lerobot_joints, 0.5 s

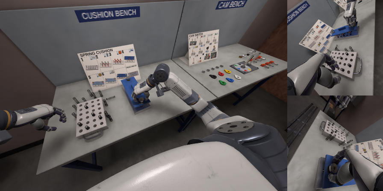R joints 28 40 -22 120 67 -87 -24, 465 -173 116, 6 -5 -100, 38 92 -2, 38, tips 15 19 125, 24 72 125, 6 72 125, -10 42 58, -22 40 53. L joints 56 76 -51 130 84 -63 7, 434 232 193, -1 0 -100, -70 71 0, 25, tips 15 -27 124, 24 -67 125, 6 -67 126, -10 -40 66, -21 -39 59. Torso joints 719. Base. Camera 120 -32 587, 59 -27 -76, -41 -91 0
{"right_j1.pos": 27.8, "right_j2.pos": 40.5, "right_j3.pos": -22.0, "right_j4.pos": 120.0, "right_j5.pos": 67.5, "right_j6.pos": -87.3, "right_j7.pos": -24.1, "right_grip.pos": 39, "right_thumb_x.pos": 14.8, "right_thumb_y.pos": 19.4, "right_thumb_z.pos": 124.7, "right_index_x.pos": 24.0, "right_index_y.pos": 72.1, "right_index_z.pos": 125.0, "right_middle_x.pos": 6.3, "right_middle_y.pos": 72.5, "right_middle_z.pos": 125.2, "right_ring_x.pos": -9.7, "right_ring_y.pos": 42.0, "right_ring_z.pos": 57.7, "right_little_x.pos": -21.6, "right_little_y.pos": 40.5, "right_little_z.pos": 52.8, "left_j1.pos": 56.5, "left_j2.pos": 75.7, "left_j3.pos": -51.1, "left_j4.pos": 129.9, "left_j5.pos": 84.1, "left_j6.pos": -63.2, "left_j7.pos": 6.6, "left_grip.pos": 26, "left_thumb_x.pos": 14.9, "left_thumb_y.pos": -26.9, "left_thumb_z.pos": 124.4, "left_index_x.pos": 23.6, "left_index_y.pos": -67.2, "left_index_z.pos": 125.1, "left_middle_x.pos": 6.0, "left_middle_y.pos": -67.0, "left_middle_z.pos": 125.6, "left_ring_x.pos": -10.2, "left_ring_y.pos": -40.1, "left_ring_z.pos": 65.7, "left_little_x.pos": -21.1, "left_little_y.pos": -39.4, "left_little_z.pos": 59.2, "t1.pos": 718.9, "forward.pos": 0.0, "left.pos": 0.0, "turn_left.pos": 0.0}

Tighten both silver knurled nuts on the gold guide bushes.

{"right_j1.pos": 31.7, "right_j2.pos": 40.6, "right_j3.pos": -20.8, "right_j4.pos": 121.1, "right_j5.pos": 70.6, "right_j6.pos": -90.3, "right_j7.pos": -21.4, "right_grip.pos": 41, "right_thumb_x.pos": 14.9, "right_thumb_y.pos": 18.6, "right_thumb_z.pos": 124.7, "right_index_x.pos": 23.9, "right_index_y.pos": 73.8, "right_index_z.pos": 125.0, "right_middle_x.pos": 6.3, "right_middle_y.pos": 73.8, "right_middle_z.pos": 125.2, "right_ring_x.pos": -9.7, "right_ring_y.pos": 40.9, "right_ring_z.pos": 64.3, "right_little_x.pos": -21.6, "right_little_y.pos": 39.7, "right_little_z.pos": 58.0, "left_j1.pos": 56.5, "left_j2.pos": 75.7, "left_j3.pos": -51.1, "left_j4.pos": 129.9, "left_j5.pos": 84.1, "left_j6.pos": -63.2, "left_j7.pos": 6.6, "left_grip.pos": 27, "left_thumb_x.pos": 15.0, "left_thumb_y.pos": -27.0, "left_thumb_z.pos": 124.4, "left_index_x.pos": 23.5, "left_index_y.pos": -67.1, "left_index_z.pos": 125.1, "left_middle_x.pos": 6.0, "left_middle_y.pos": -67.0, "left_middle_z.pos": 125.6, "left_ring_x.pos": -10.3, "left_ring_y.pos": -40.0, "left_ring_z.pos": 65.7, "left_little_x.pos": -21.5, "left_little_y.pos": -39.4, "left_little_z.pos": 58.5, "t1.pos": 718.9, "forward.pos": 0.0, "left.pos": -0.2, "turn_left.pos": 0.0}
